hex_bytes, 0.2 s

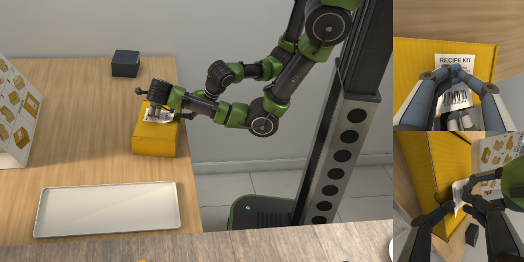R -28 986 1290, -86 52 3, -52 -86 2, 12, tips 0 -14 145, 12 14 147, -12 14 147. L -108 1002 1301, -18 94 30, 13 -28 95, 0, tips 0 4 144, 12 -3 145, -12 0 143. Base. Camera 1096, 3 64 77, 100 -5 0

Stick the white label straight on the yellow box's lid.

8037D47A9800800800E7E8007DA8118008008008008008007FA802800800800800FFF800800800800800800800800800800800800
